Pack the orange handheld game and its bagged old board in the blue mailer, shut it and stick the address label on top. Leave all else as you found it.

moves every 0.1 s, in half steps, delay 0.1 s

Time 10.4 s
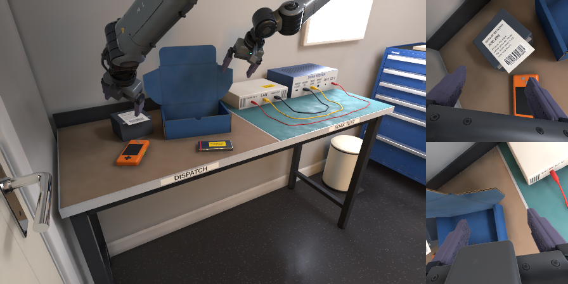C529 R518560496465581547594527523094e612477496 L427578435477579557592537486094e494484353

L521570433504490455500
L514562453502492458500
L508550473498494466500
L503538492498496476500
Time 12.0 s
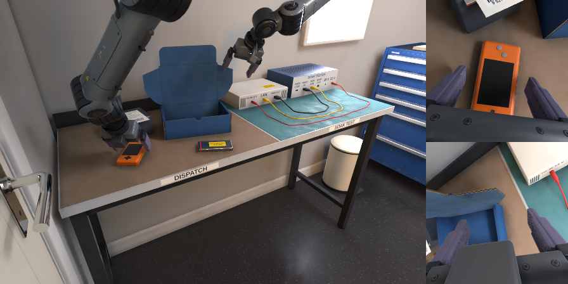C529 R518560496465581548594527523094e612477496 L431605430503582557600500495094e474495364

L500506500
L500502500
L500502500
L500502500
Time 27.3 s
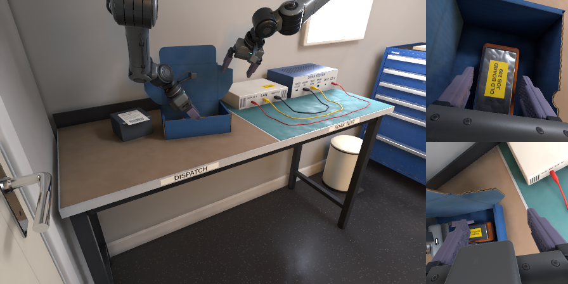C529 R519560496465581547593526525094e614476496 L482598479556582514525500403072e455501405

R516498502500488493500 L498424493503504500500e493500460
R516498505500484490500 L490430487512518497500
R516500505501482488460 L481444483523532493500
R520500507501480488470 L468452483531542489500e444486495
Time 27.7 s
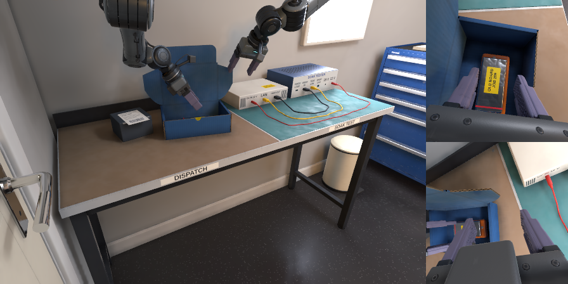C529 R522560496465583544592520535058e618473497 L481583477558580514515506401042e451501398

R517500508500476487500 L457456484537548485500e414476505
R514502511501472486500 L444456490545552484500e392462513
R514504511501468486500 L439458491553554483500e387450520
R514506511501464486500 L435464493557554485500e394444527
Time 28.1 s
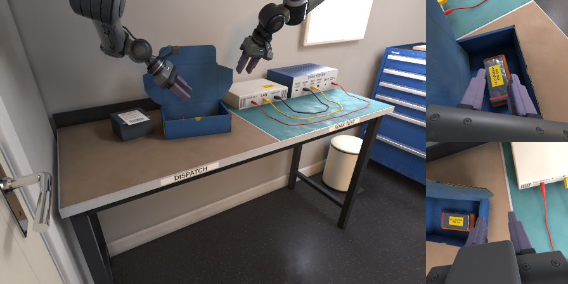C529 R526560498466587537583509555036e622468499 L469572474573567514478542412036e429493400

R515506514499462484500 L432468496560552488500e405440533
R512506514499460484500 L432472501563548493500e419438537
R509506514501456486500 L432474501566546495500e437442537
R508508516501454486500 L436478501567544498500e454452538
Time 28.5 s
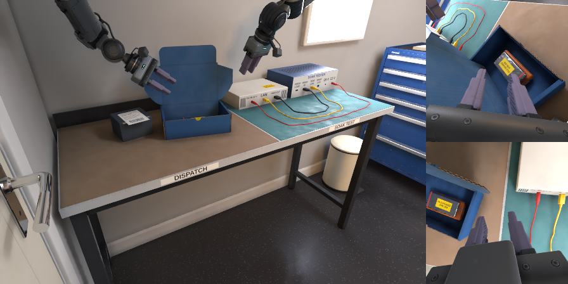C529 R529561501466590528565501576036e622463503 L456566473581558514456574448036e411480408

R505508516500454487500 L441482505569542502500
R502506514500454487500 L444484508569542505500
R500506513500456487500 L446486509568540509500
R499506514498458489500e472482527 L446488512569540512500
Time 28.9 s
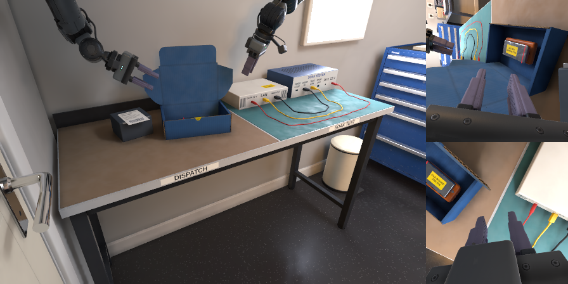C529 R530563504467593516535496594036e619459507 L443562474584552516447584507036e406473415

R497504513497462490500 L450492512569540515500
R496502515499464492500 L457492517569540518500
R494502511499468492500 L459494517568538519500
R493500510498472493500 L467498517564536519500
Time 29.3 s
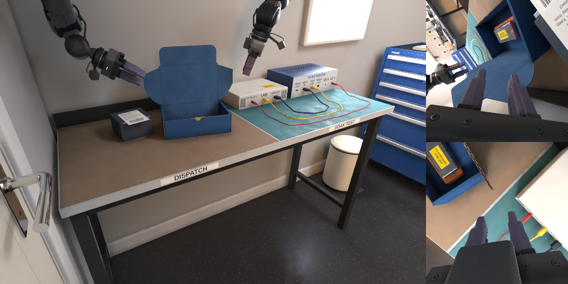C529 R529564508471596506503495600036e613456512 L431560478582553519450554568036e403467420

R491498508499474494500 L474500521558534516500
R493498510499476494500 L483500522551532516500
R491498508498480496500 L491500521543528516500
R491496506500484497500 L497502520536522512500
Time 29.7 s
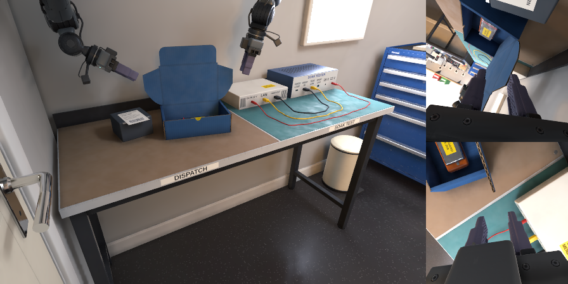C529 R527563509474597500486496599036e608455515 L427560482581555520464520591036e402464424

R492498504500486497500 L502504517528516509500
R492498504498488499500 L505502516521512506500
R494496505500492500500 L504502511513508503500
R496498502500496500500 L504502508507504500500
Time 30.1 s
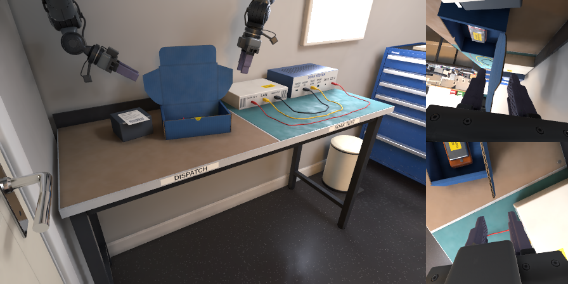C529 R525563510476597497476497597036e605454516 L427560485580556522474499597036e402464426

hold
R500500500
hold
R496500499 L503502500
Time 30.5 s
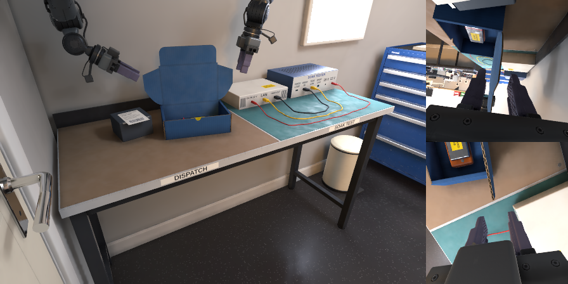C529 R525563511476597497475497597036e605454516 L427560486580555522475497597036e403464426

R479506494e476504505 L515514504
R460512490e458510506 L531528509
R448516488 L542538512
R445518486 L543540513
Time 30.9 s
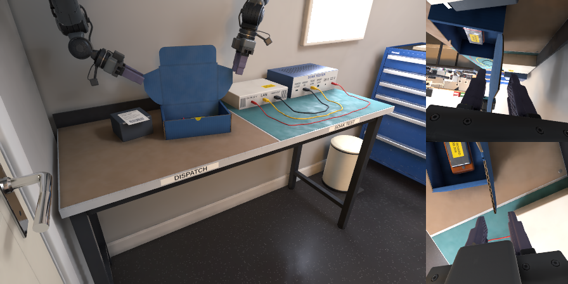C529 R516565508476597497475497597036e597456517 L435567488580555522475497597036e406468429

R451514488 L536536509
R463510492500500500464 L528526506500500500464
R478506496 L516514505
R491502498 L506506502
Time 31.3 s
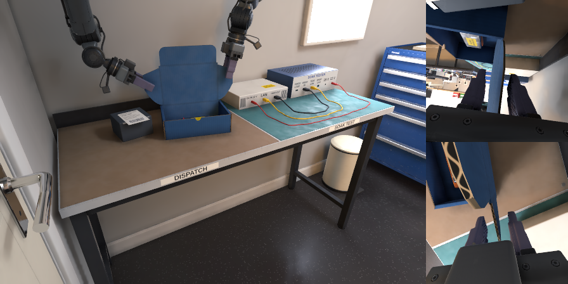C529 R509567507476597496475497597027e589460516 L440572489580555522475497597036e411472432

R497500500 L502502501
R498500499
hold
L500500500
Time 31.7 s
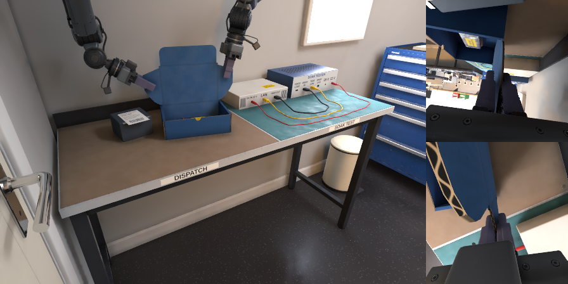C529 R509567507476597497475497597006e589460516 L440572490580555522475497597007e412472432

hold
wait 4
Le505504504
Le512506507
hold
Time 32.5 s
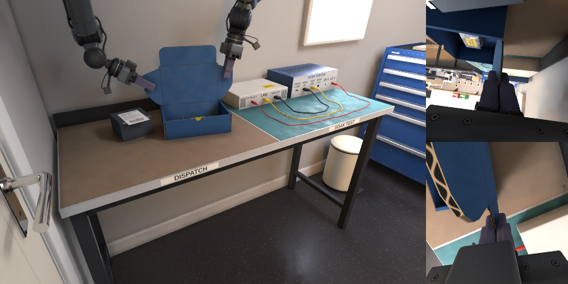C529 R509567507476597496475497597006e589460516 L440572489580555522475497597006e413472433

hold
hold
Le505504504
Le514508511
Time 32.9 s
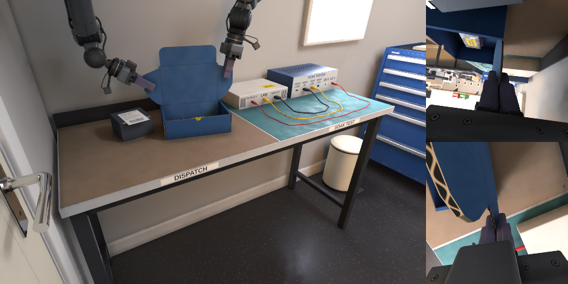C529 R509567507476597497475497597006e589460516 L440572489580555522475497597006e414473433

Le519508517
Le518506516
hold
hold
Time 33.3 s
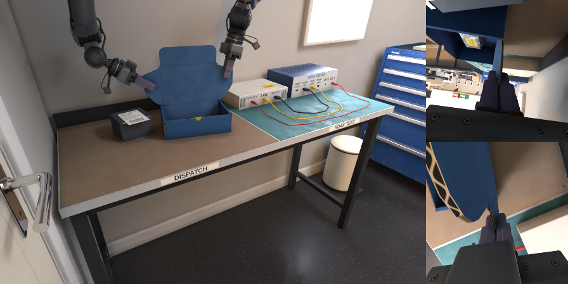C529 R509567507476597497475497597006e589460516 L440572489580555522475497597006e417474436

R500500500500502500500 L503502500
R500500497500510500500 L504502498500490500500
R499500494500518500500 L506502495500482500500
R500500490500524500500 L504502491501476498500
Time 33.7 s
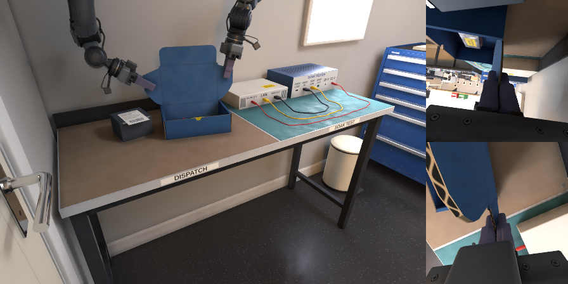C529 R509567506476597498482497598006e590461515 L440572489578556527469497595007e414476428

R498500489500528500500 L506502492501472498500
R498502489499532502500 L506502492501468498500
R498502489499536502500e504512491 L506502492500466497500
R497500488499538502500 L506502492500464497500
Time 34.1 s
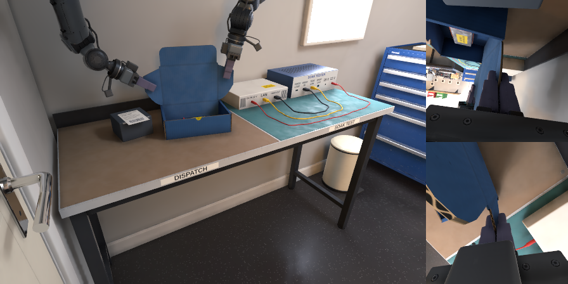C529 R509567505475597503502497600006e592463513 L441572488571555543451497587007e413481406

R496500489500538500500 L508502493501462498500
R494500488500536500500 L508502493501462498500
R494502488499536502500 L509502494501464498500e539522422
R494502488499538502500 L508502496501464498500
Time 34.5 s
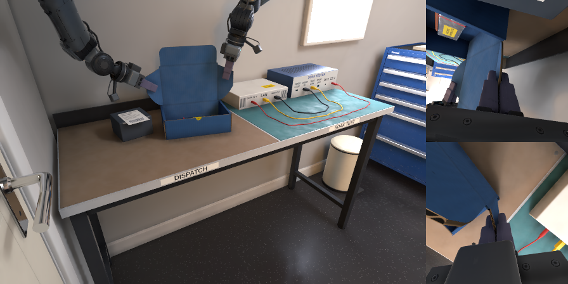C529 R509567502476597510530497595006e593468510 L442572486558555561429497570007e419485387

R494500488498536499500 L508502496501462498500
R491500488498536499500e487518487 L508502496501462498500
R493502490500538500500e485518486 L510502497501462498500
R491502488499536502500 L510502497501464498500
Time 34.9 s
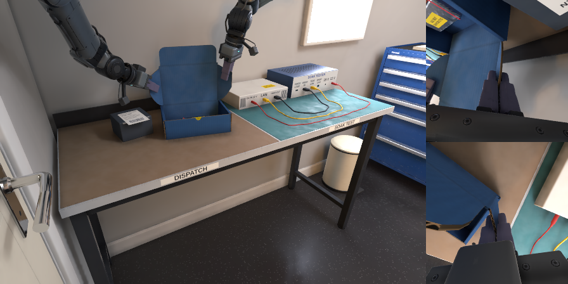C529 R508567500479596516555498583006e592472507 L443572485539554574412498548007e430488373

R491502488499536502500 L508502499501464498500
R490500490500536500500 L508502499501462498500
R490500490500536500500 L508502499503462500500
R490502490500536503500 L510502500504464498500
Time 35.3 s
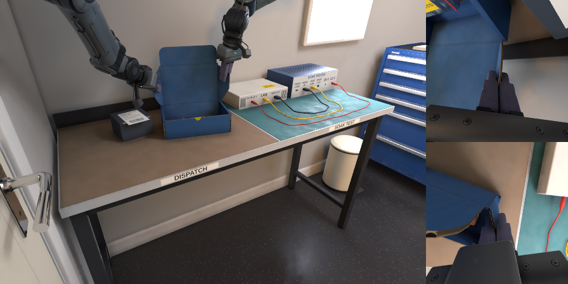C529 R506567498483596522576498565006e590477502 L445572485517553583402498521007e444491365

R490504490502536501500e483524477 L510502500506464499500
R490502490503536502500e481524475 L510502497508464499500
R490504487506534505500e487524475 L510504497510464500500
R493506487508534506500e489522474 L511504496513464500500
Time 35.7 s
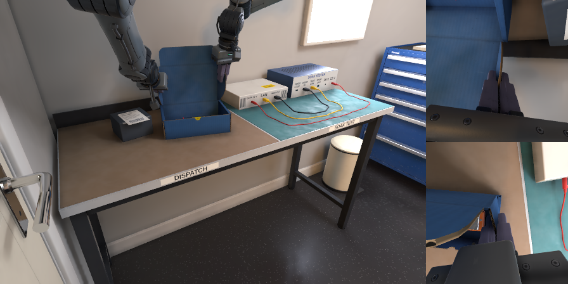C529 R504568496488595529591499542006e587483497 L447572484495550586400499495007e461494362

R492506484511532506500e489516479 L509504494516466499500
R493508482516530509500e484508488 L509506492520470500500
R494510478520526510500e479500501 L508508489524472501500
R498514476524518511500 L508512486528482503500
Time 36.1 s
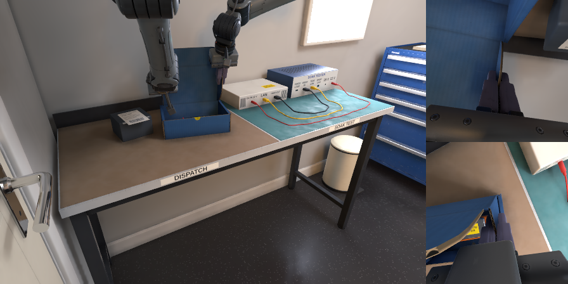C529 R503569493491590542598501519006e583485494 L449574482473538588404501471007e476495365

R502518474530508510500 L505514484531492506500
R505520476532496507500 L503516482532502511500
R509520479532490504500 L502516484529508512500
R509518484527488501500 L501514486523512513500
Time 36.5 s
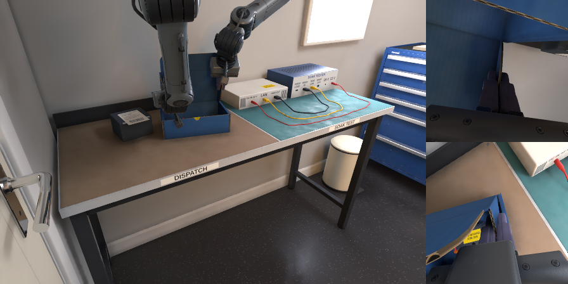C529 R504574487486575564598503518006e569480498 L450577478470511595405504469007e476498373

R508516489523488500511 L500512487517510513500
R505510494 L499506494510506507500
R502504497504498501500 L500502500
hold
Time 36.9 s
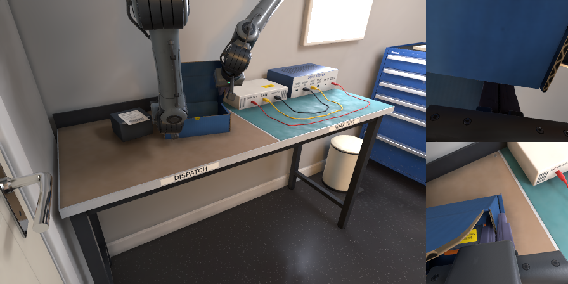C529 R505576486482568571597501523015e562480496 L450579476475501597403501475007e473500379

R500500500500500500500
hold
hold
hold
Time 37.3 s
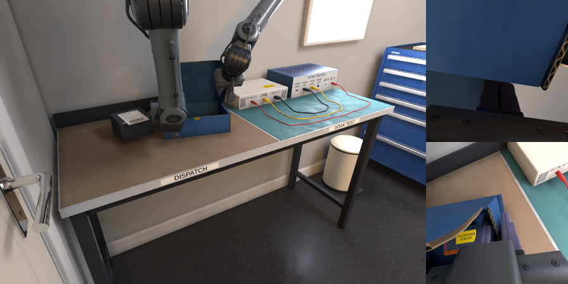C529 R505576486482568571597501523017e562480496 L450579476475501597403501475006e473500378

R503484482
R509466464500500500525
R520452457
R528442463500496497500
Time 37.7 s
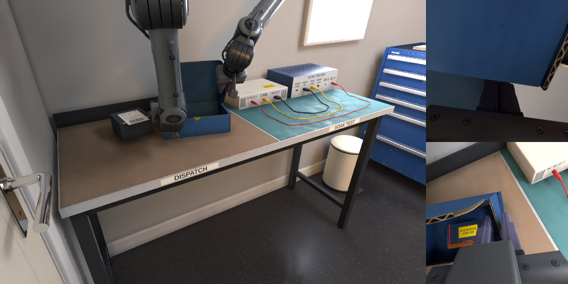C529 R507569479482568571597501523017e565480497 L450579476475501597403501475006e473500378

R549432492497490488500
R564424521496484479500
R559418538493478470500
R540416540491470463500
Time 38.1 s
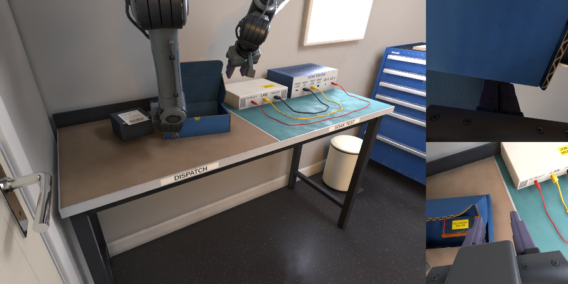C529 R519553481485574566593488535042e584476504 L450579476474501597403501474006e473500378

R512428534491462463500e621516469
R487438530488458466500e597536438
R469450524487454470500e569546422
R453462519488448476500e537550418
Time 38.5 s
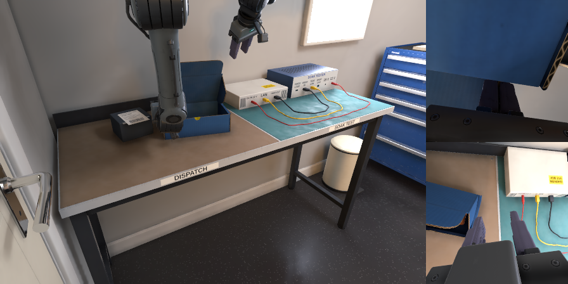C529 R516538488486584552568470567042e606482492 L450579476474501597403501474006e473500379

R439468514487442480500e508560403
R423478509487434487500
R408490502488426496500
R405502496493426502500
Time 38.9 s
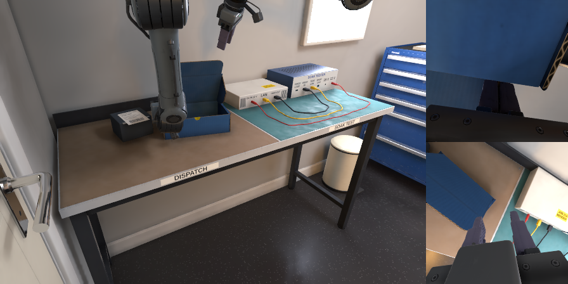C529 R501534490473590535530473592042e603496468 L450579476474501597403501474006e473500379

R410514489495432506500
R418524485496442509500
R429530481497452510500
R445536480500464507500
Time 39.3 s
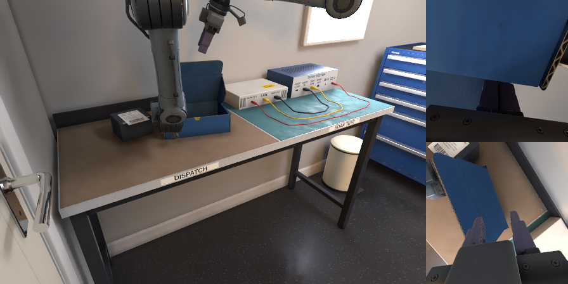C529 R481540486455588514484476596042e592498468 L450579476474501597403501474006e473500379

R459540478499476504500
R479538474500486503500
R497534470
R507532470
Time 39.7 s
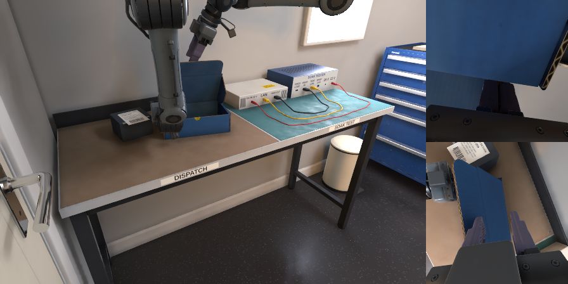C529 R478548480453587511476476594042e591496473 L450579476474501597403501474006e473500378

R507530470
R508540476
R505548484
R504550495
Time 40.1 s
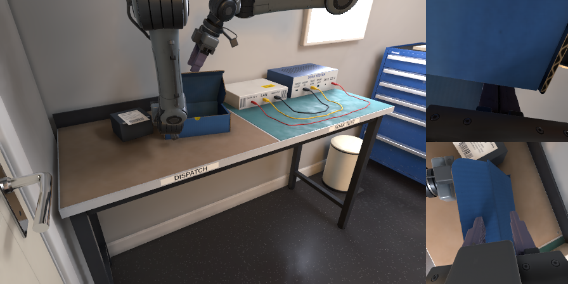C529 R478554476452587510476476594042e593496473 L450579476474500597403501474006e473500379

R500550503
R500546507
R500540507 L500500500497500500511
R501528508 L500500500
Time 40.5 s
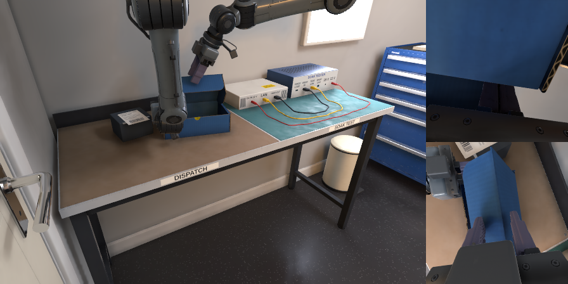C529 R478563477452587510476476594043e592496474 L450579476474501597403501474007e473500379

hold
R501504506500500500497
R502504504500500500496
R502502504501502498509
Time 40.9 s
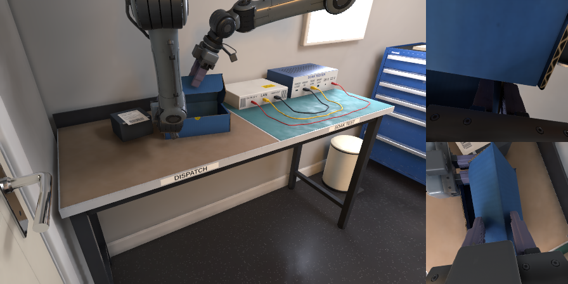C529 R478564477452587509476476594040e592496474 L450579476474502597403501474018e473500379

hold
R500502503
hold
hold
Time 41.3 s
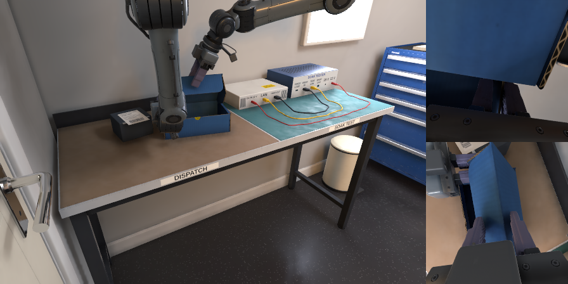C529 R478564477453588510476476594042e591496474 L450579476474502597403501474018e473500379

hold
hold
L507500480
L512498458
L514498435
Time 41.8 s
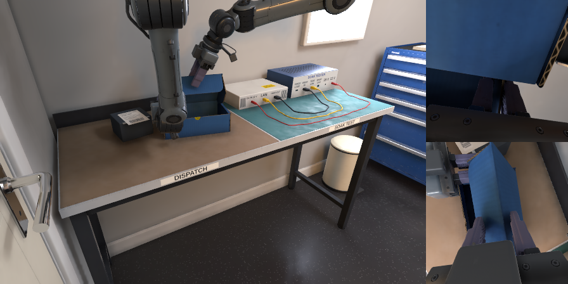C529 R478564478453588510476476594042e591496474 L451578472474502597403501474018e474499375

L506496429
L477490437
R500504500502500501494 L451484455500498503535
R502514491508500503500 L461484472492496517500
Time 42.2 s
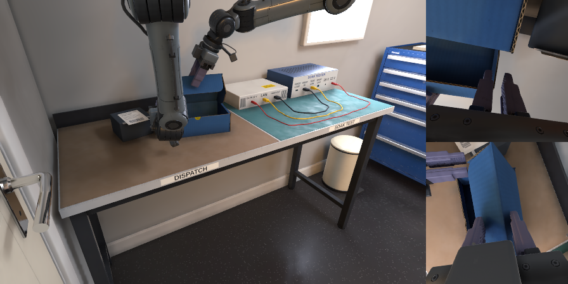C529 R478564478452587510476476594043e592496474 L447576458474502596403500474017e473495365

R505526481515500504500 L488486483483494529500
R508536476520500503500 L499492484475492539500
R509542474524502505500 L498498483472492547500
R507544478524502505500 L495504481466494555500
